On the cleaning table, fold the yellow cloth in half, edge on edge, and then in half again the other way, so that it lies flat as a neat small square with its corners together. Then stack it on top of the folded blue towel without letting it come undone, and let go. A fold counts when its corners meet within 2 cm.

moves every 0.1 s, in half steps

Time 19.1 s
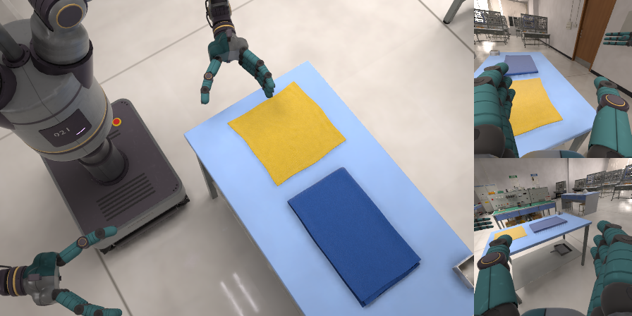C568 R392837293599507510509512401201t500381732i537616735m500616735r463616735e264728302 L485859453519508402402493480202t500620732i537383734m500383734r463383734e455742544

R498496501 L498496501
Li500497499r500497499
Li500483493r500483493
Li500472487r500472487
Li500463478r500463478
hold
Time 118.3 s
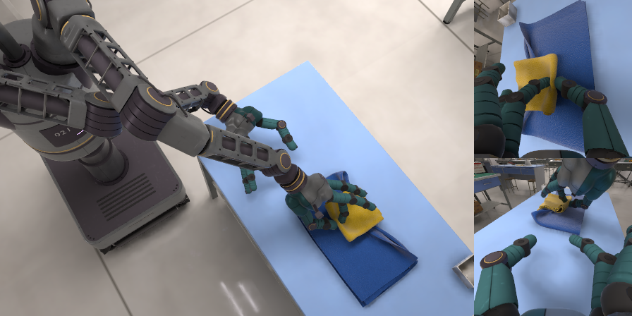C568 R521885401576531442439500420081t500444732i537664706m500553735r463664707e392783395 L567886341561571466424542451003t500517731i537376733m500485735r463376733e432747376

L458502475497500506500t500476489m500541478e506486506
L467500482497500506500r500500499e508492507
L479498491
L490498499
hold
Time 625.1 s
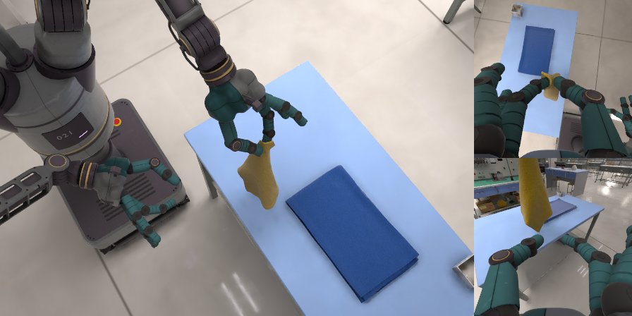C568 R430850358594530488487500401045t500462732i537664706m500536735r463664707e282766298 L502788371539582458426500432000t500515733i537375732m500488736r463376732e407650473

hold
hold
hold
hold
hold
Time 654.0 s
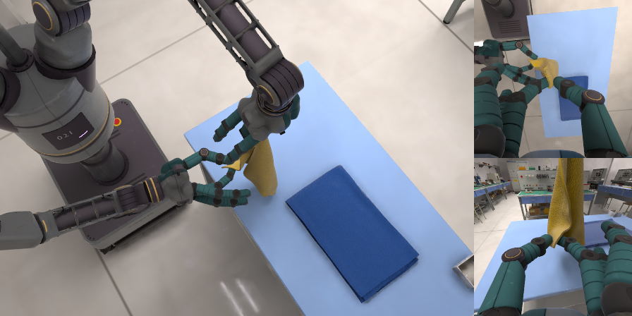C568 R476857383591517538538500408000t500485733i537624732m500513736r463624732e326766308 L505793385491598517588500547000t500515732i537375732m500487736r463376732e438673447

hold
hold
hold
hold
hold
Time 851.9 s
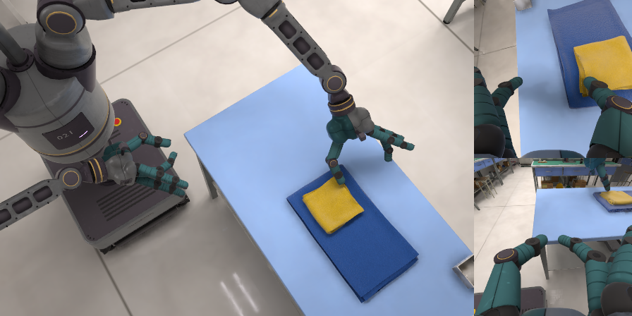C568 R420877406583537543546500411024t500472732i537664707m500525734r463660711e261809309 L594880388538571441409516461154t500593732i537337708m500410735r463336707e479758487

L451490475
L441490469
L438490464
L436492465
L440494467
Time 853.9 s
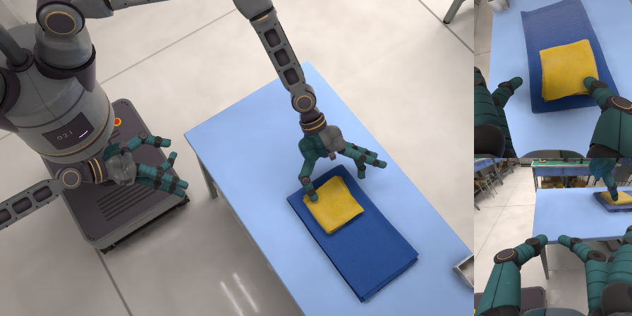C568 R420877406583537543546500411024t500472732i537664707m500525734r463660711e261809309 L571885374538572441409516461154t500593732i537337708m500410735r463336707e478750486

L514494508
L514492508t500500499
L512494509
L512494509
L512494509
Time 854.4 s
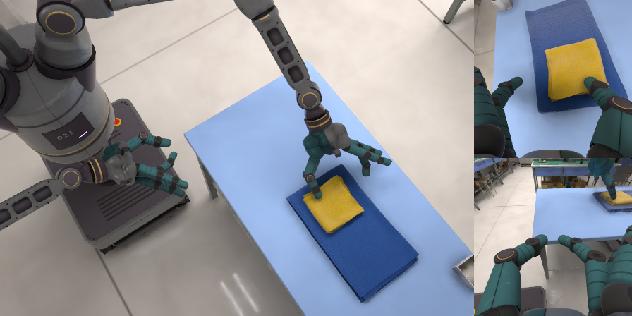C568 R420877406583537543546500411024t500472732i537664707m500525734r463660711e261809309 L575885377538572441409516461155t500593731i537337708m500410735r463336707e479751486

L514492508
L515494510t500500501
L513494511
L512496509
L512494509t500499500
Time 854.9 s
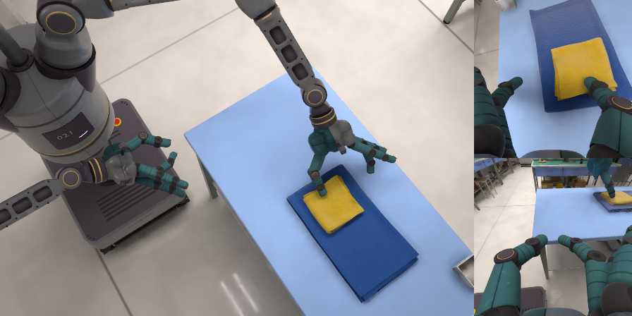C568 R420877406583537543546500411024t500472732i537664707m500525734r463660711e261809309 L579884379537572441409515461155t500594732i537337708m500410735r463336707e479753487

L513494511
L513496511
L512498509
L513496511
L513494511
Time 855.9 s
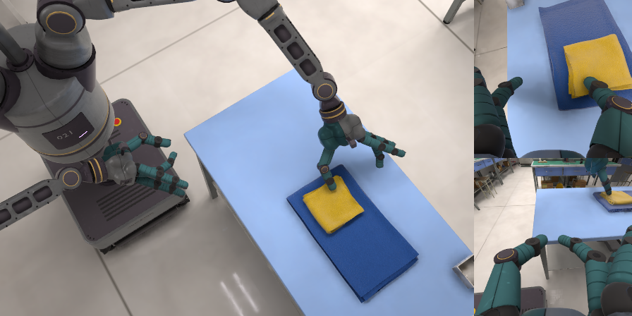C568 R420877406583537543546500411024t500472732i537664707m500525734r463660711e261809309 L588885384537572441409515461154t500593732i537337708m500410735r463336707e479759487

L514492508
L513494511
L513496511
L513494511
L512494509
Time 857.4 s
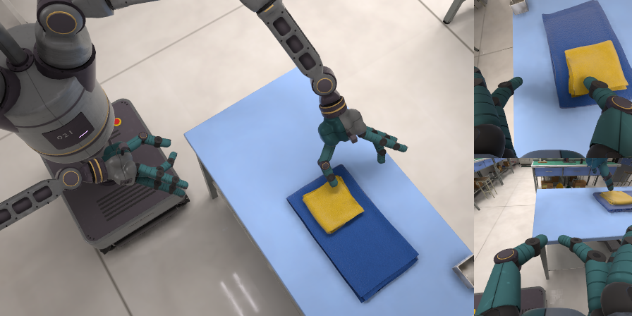C568 R420877406583537543546500411024t500472732i537664707m500525734r463660711e261809309 L586877385539571442410517460154t500593732i537337708m500410735r463336707e478750489

L464482486
L479488491
hold
hold
hold
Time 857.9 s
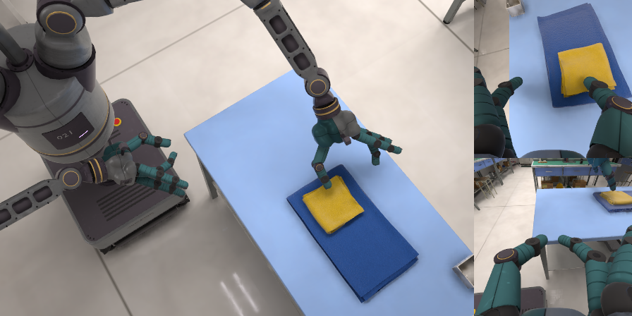C568 R420877406583537543546500411024t500472732i537664707m500525734r463660711e261809309 L582875383539571442410516460154t500593732i537337708m500410735r463336707e478746489

hold
L492496498t500495500m500505500
L488496495t500489500m500510500
L487496494t500489500m500511500
L487496494t500491500m500511500
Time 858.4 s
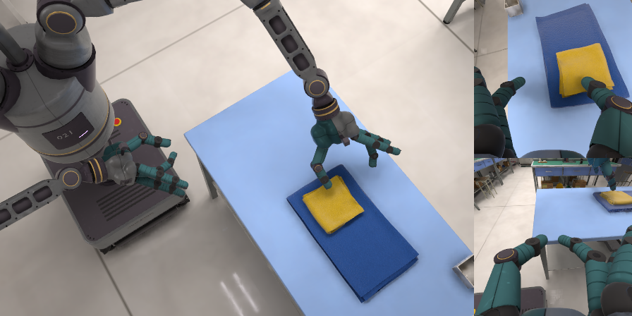C568 R420877406583537543546500411024t500472732i537664707m500525734r463660711e261809309 L581875382538571441409516461138t500585732i537337708m500419735r463336707e478746489

L484498493m500511500
L484498493501500502500t500495500m500511500
L485496495t500494500m500512500
L487496494t500492500m500512500
L485498495t500491500m500512500
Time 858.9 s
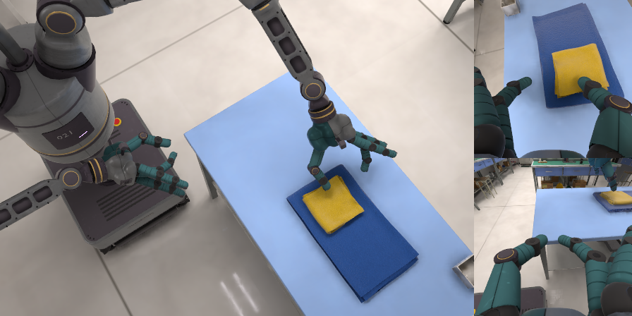C568 R420877406583537543546500411024t500472732i537664707m500525734r463660711e261809309 L577876380538572442409515460113t500577732i537337708m500436735r463336707e478744488

L484498493t500491500m500512500
L484496493t500491500m500512500
L486496492501500502500t500489500m500512500
L486496492t500488500m500512500
L484498493t500488500m500513500
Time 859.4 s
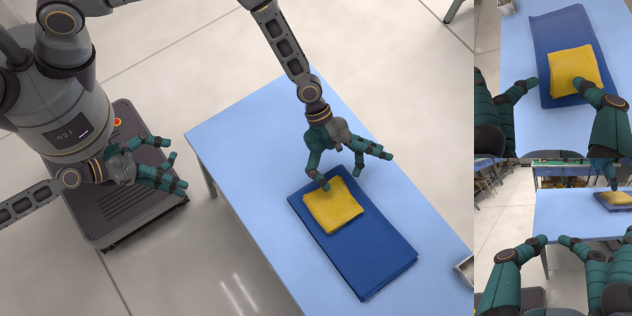C568 R420877406583537543546500411024t500472732i537664707m500525734r463660711e261809309 L574876378537572442409515460080t500562732i537337708m500454735r463336707e477743487

L484498493t500488500m500513500
L484498493t500488500m500511500
L484498493t500488500m500506500
L484498493501500502500t500488500m500504500
L484498493t500488500
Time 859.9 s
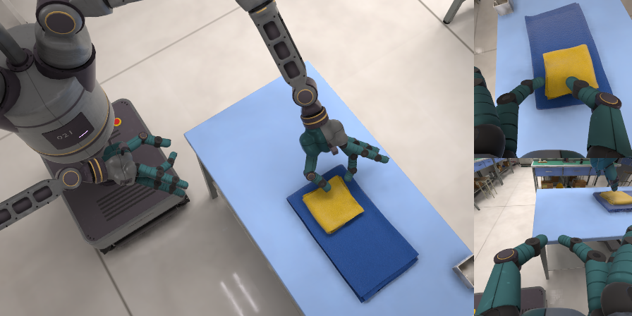C568 R420877406583537543546500411024t500472732i537664707m500525734r463660711e261809309 L570877376537573442409514460049t500545732i537337708m500468735r463336707e477741486

L486496492t500497500
L485496495t500497499i500501500m500506498r500502501
L484496493t500497500i500499499m500500499r500500499
L484498493t500495500m500499500r500499499
L486498492501500502500i500495495
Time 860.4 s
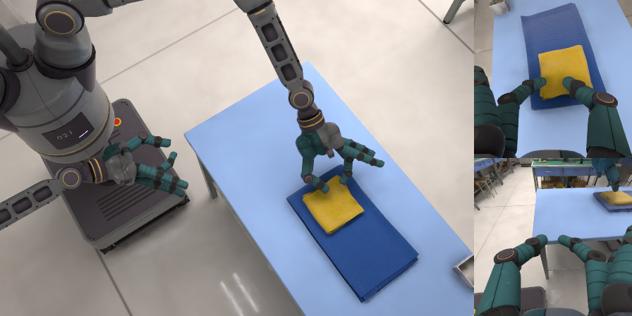C568 R420877406583537543546500411024t500472732i537664707m500525734r463660711e261809309 L567878374537573442409514461039t500538732i537341711m500471734r463337707e477740484

L487498494i500496496m500502500r500500501
L486496492t500494498i500501501m500511497r500508507
L484496493t500498500i500496496m500499500r500501500
L484496493i500494494r500497497
L484498493r500496496
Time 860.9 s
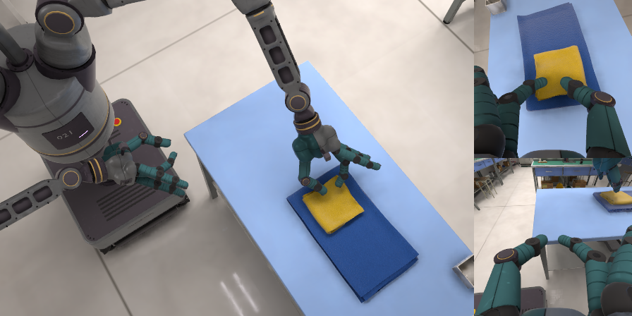C568 R420877406583537543546500411024t500472732i537664707m500525734r463660711e261809309 L564878371536573443409514460033t500533731i537341711m500472734r463343713e477739482

L484498493501500502500i500496496r500496496
L484498493r500494494
L486498492i500496496r500493494
L485498495i500496496r500493494
L485498495i500496496r500494494
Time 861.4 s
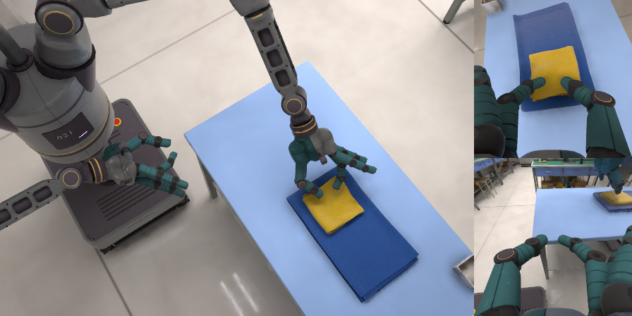C568 R420877406583537543546500411024t500472732i537664707m500525734r463660711e261809309 L561879369536574443409513460036t500534732i537343713m500469734r463340711e477737481

L484498493499500503500i500496496r500495496
L484498493i500496496r500495495
L486498492i500496497r500495495
L486496492i500495496r500498498
L484496493
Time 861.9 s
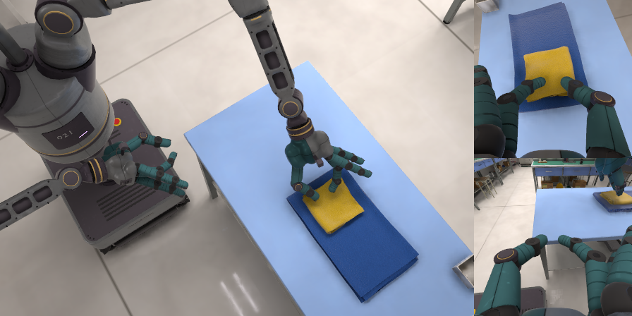C568 R420877406583537543546500411024t500472732i537664707m500525734r463660711e261809309 L557880367535574443409512460036t500534732i537344714m500469734r463335706e477737479

L485496495i500494494
L484498493501500502500i500494494
L486498492i500494494
L487498494i500493494
L489498497i500490491
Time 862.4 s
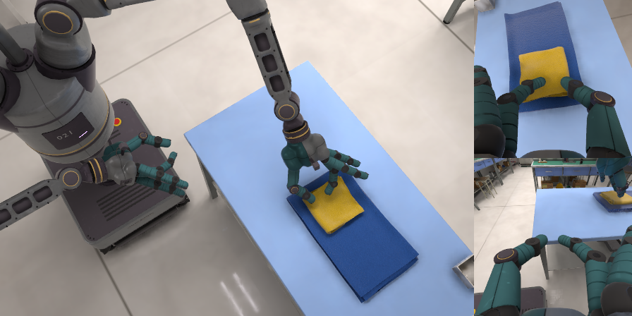C568 R420877406583537543546500411024t500472732i537664707m500525734r463660711e261809309 L554881365534575443409511460036t500534732i537343713m500469734r463335706e477736477

L493504500i500494494
L496514500i500496496
L497520499i500496496
L498518501i500496496
L497514502i500496496
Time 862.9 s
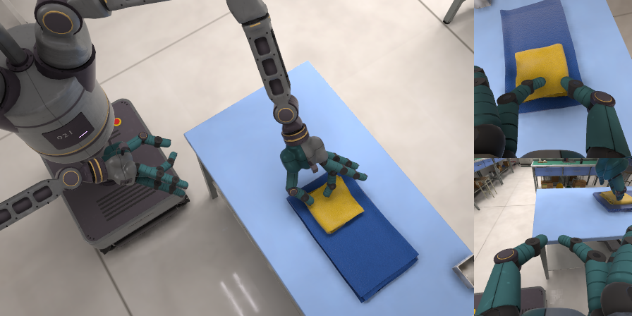C568 R420877406583537543546500411024t500472732i537664707m500525734r463660711e261809309 L553884365534575443409511460036t500534732i537340710m500469734r463335706e478739477

L497510502i500496496
L496508500i500496496
L497506499
Li500496496
L498496501i500496496
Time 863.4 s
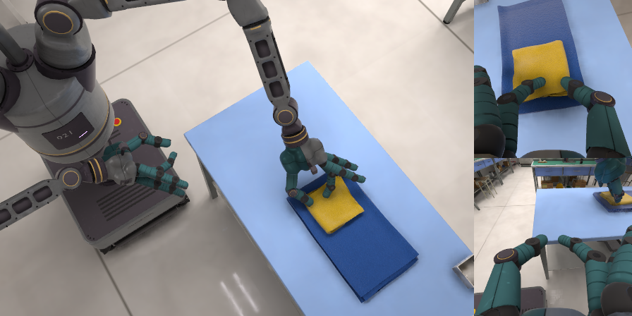C568 R420877406583537543546500411024t500472732i537664707m500525734r463660711e261809309 L553888365534575443409511460036t500534732i537343713m500469734r463335706e478742477

Li500496496
Li500496496
Li500496497
L501496502i500495496
L504496502
L506496506i500494494
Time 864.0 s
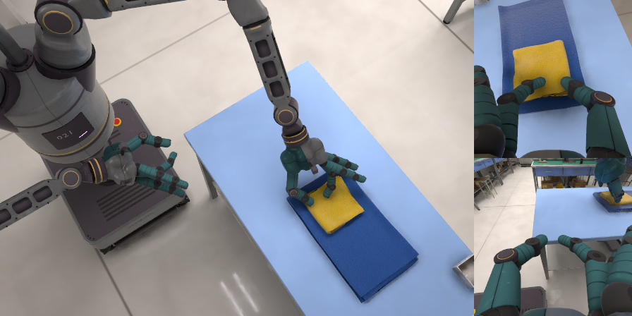C568 R420877406583537543546500411024t500472732i537664707m500525734r463660711e261809309 L554888365534575443409511460036t500534732i537342713m500469734r463335706e478742477

L507494505i500494494
L507494505i500494494
L507494505i500493494
L507496505
L507496505i500494494
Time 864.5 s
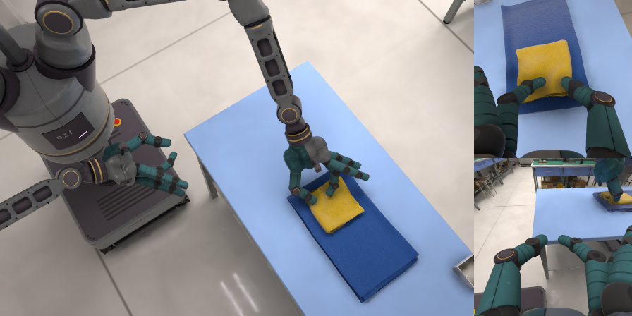C568 R420877406583537543546500411024t500472732i537664707m500525734r463660711e261809309 L557888366534575443409511460036t500534732i537339710m500469734r463335706e478743478

hold
Li500497497
Li500494494
Li500494494
Li500494494
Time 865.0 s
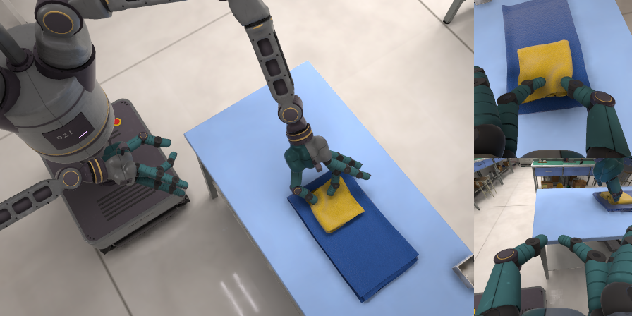C568 R420877406583537543546500411024t500472732i537664707m500525734r463660711e261809309 L557888367534575443409511460036t500534732i537341711m500469734r463335706e479744478

L495494499i500496496
L491494496i500496496
L488496495
L486496496i500496496
L486496496i500496496
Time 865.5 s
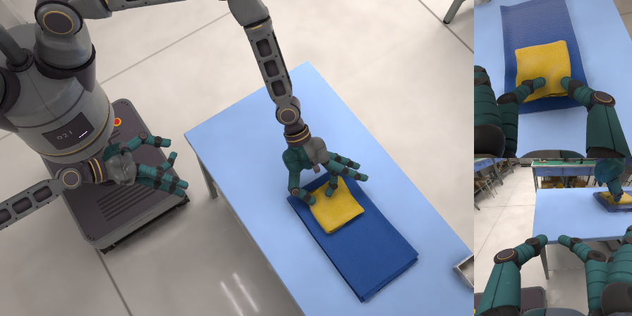C568 R420877406583537543546500411024t500472732i537664707m500525734r463660711e261809309 L555888366534575443409511460036t500534732i537343713m500469734r463335706e478743477

L486494496i500496496
L486496496i500496496
L489496497i500496496
L493496500i500496497
hold
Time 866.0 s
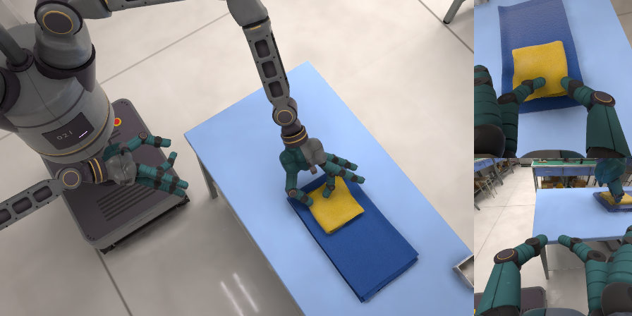C568 R420877406583537543546500411024t500472732i537664707m500525734r463660711e261809309 L553888365534575443409512460036t500534732i537346716m500469734r463335706e478742477

L498490501
L498486501i500494494
L496480500i500494494
L496476500i500494494
L497474499i500493494
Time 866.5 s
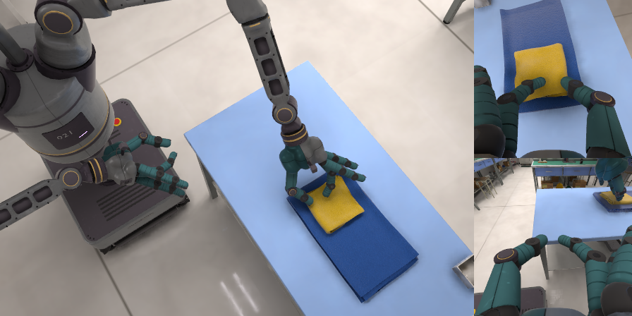C568 R420877406583537543546500411024t500472732i537664707m500525734r463660711e261809309 L553884365534575443409511460036t500534732i537343713m500469734r463335706e478739477

L501474502t500503500m500497500
L505480504t500509500m500491500
L507488508t500514500i500496496m500486500
L510494510t500517500i500498498m500483500
L513494511499500498500t500518500i500498498m500482500
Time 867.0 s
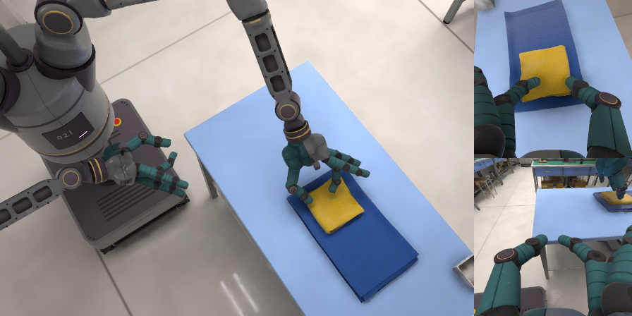C568 R420877406583537543546500411024t500472732i537664707m500525734r463660711e261809309 L556882366534575443409512460067t500549732i537339709m500453734r463335706e477737478

L513492511t500519500i500496496m500482500
L513492511499500498500t500519500m500482500
L513492511t500519500m500482500
L513492511499500498500
L513492511
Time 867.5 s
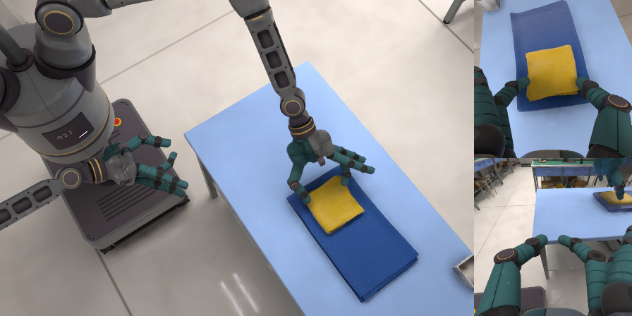C568 R420877406583537543546500411024t500472732i537664707m500525734r463660711e261809309 L559881369535574443409512460114t500572732i537339709m500429734r463335706e477738480

L513492511499500498500
L512492509
L513492511501500497500
L513492511
L513490511498500497500
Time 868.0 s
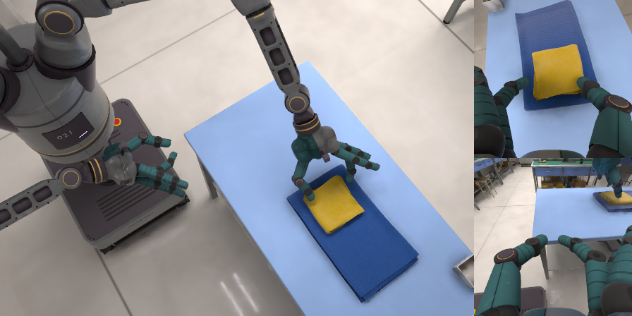C568 R420877406583537543546500411024t500472732i537664707m500525734r463660711e261809309 L564880372536574443409513461119t500575732i537339709m500427734r463335706e477739482

L513492511
L512492514
L513492511
L513492511499500498500
L512492509
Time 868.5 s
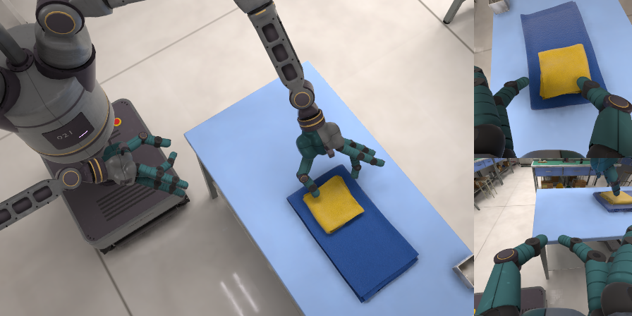C568 R420877406583537543546500411024t500472732i537664707m500525734r463660711e261809309 L568879375536573442409514461119t500575732i537339709m500427734r463335706e478742485

L513492511
L513492511499500498500
L511492512
L511492512
L513492511499498498500
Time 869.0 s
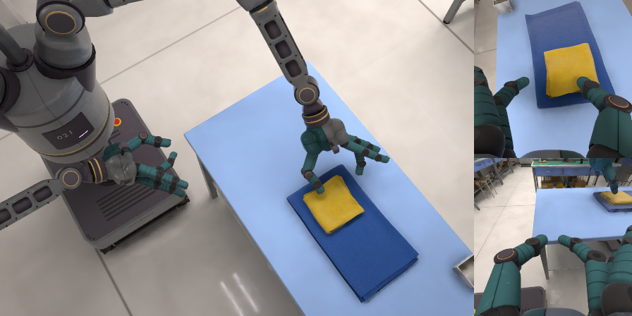C568 R420877406583537543546500411024t500472732i537664707m500525734r463660711e261809309 L572878378537572442409514461119t500575732i537339709m500427734r463335706e478743487

L513492511
L513492511500500496500
L513492511
L513492511
L512490509
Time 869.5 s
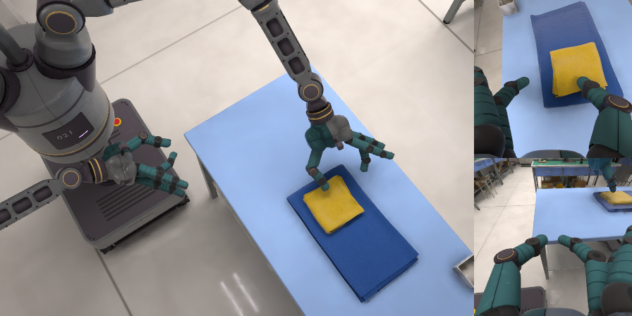C568 R420877406583537543546500411024t500472732i537664707m500525734r463660711e261809309 L576877380538572442409516461119t500575732i537339709m500427734r463335706e478745489

L509492508
L503494505499500498500
hold
hold
hold
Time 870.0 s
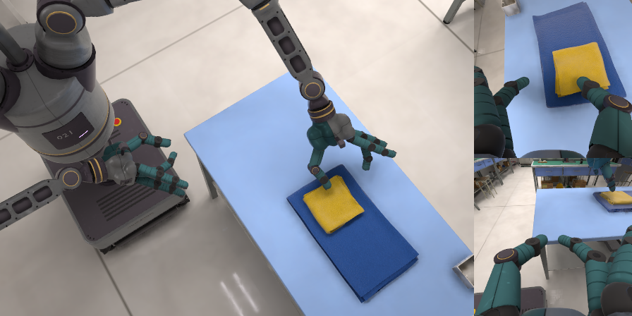C568 R420877406583537543546500411024t500472732i537664707m500525734r463660711e261809309 L578877381538571441409516461119t500575732i537339709m500427734r463335706e478746490

hold
L486498492
L471500482
L456504472
L450504469
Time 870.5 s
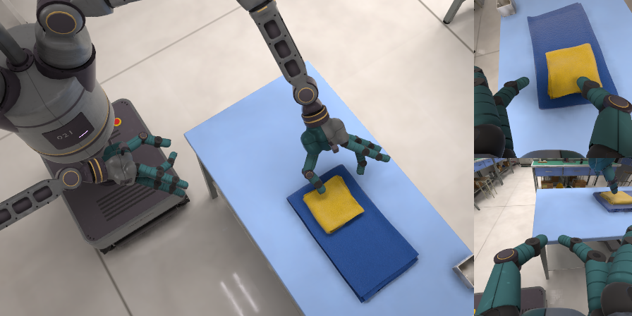C568 R420877406583537543546500411024t500472732i537664707m500525734r463660711e261809309 L573878378538571441410516461119t500575732i537339709m500427734r463335706e478744489

L449506467
L453506469
L461508476
L472510484
L487514494
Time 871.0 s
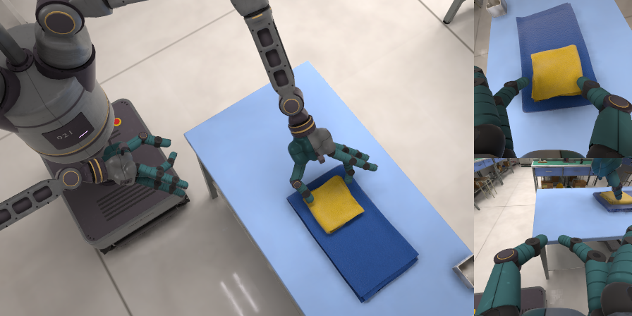C568 R420877406583537543546500411024t500472732i537664707m500525734r463660711e261809309 L562881370539571442410517460119t500575732i537339709m500427734r463335706e478743485

L498516501
L506512506
L508506507
L510502510
L511498512
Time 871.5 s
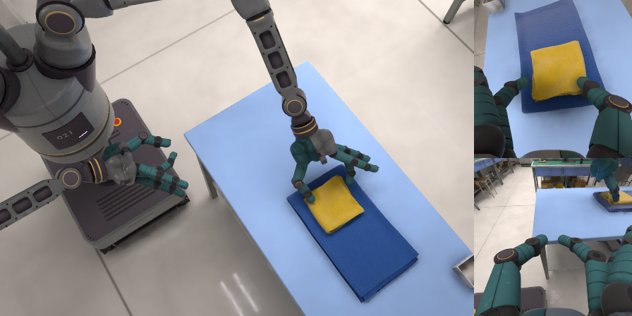C568 R420877406583537543546500411024t500472732i537664707m500525734r463660711e261809309 L564885372538571441409516461119t500575732i537339709m500427734r463335706e478747485

L513496511
L513494511
L513494511
L512494509
L512494509
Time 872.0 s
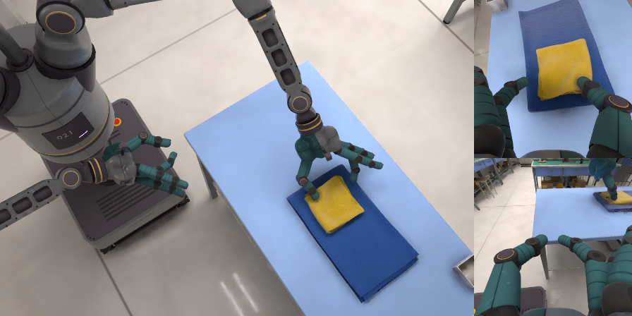C568 R420877406583537543546500411024t500472732i537664707m500525734r463660711e261809309 L568885374538571441409516461120t500575732i537339709m500427734r463335706e478749487

L513494511
L513494511
L512496509
L512496509
L511496512
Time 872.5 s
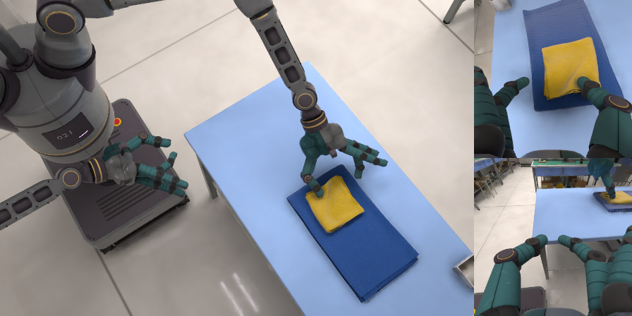C568 R420877406583537543546500411024t500472732i537664707m500525734r463660711e261809309 L572885377538571441409516461120t500576732i537339709m500427734r463335706e478751488

L511494512t500500499
L513494511
L513494511
L513496511
L513494511
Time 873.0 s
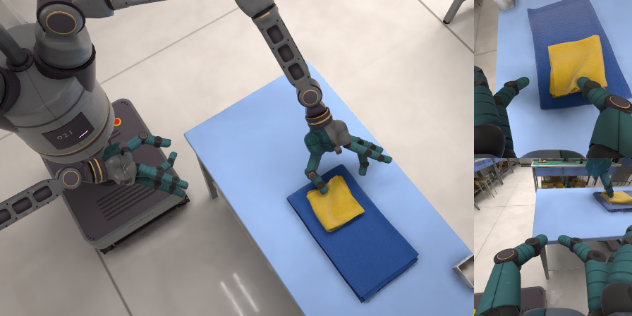C568 R420877406583537543546500411024t500472732i537664707m500525734r463660711e261809309 L577885380538571441409516461120t500576731i537339709m500427734r463335706e478752488

L512496509
L512496509t500499500
L513496511t500499501
L511494512
L510494510
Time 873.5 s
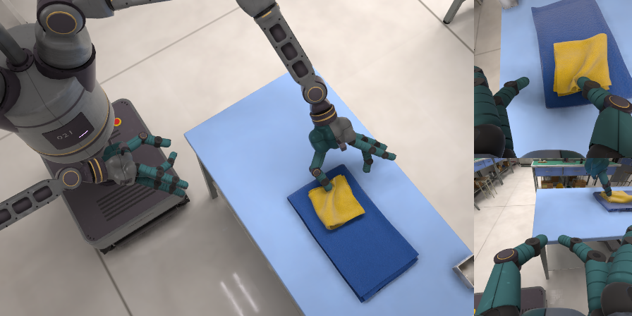C568 R420877406583537543546500411024t500472732i537664707m500525734r463660711e261809309 L580885382538571441409516461120t500576732i537339709m500427734r463335706e478754489

L512494509
L513496511
L513496511t500498500
L513494511e501520502
L512494509
